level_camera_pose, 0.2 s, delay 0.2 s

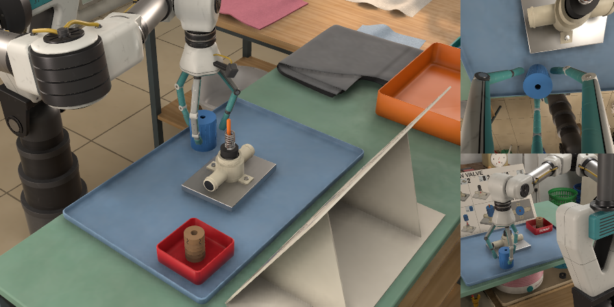R -61 799 1170, 0 100 0, -95 0 -30, 66, tips 0 -40 200, 34 20 200, -34 20 200. Camera 843, 0 59 80, 100 1 0
R485700542500600500405500470066t500500500i500500500m500500500

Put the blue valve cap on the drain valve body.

R485700542500600499405500470049t500509500i493495500m508495500
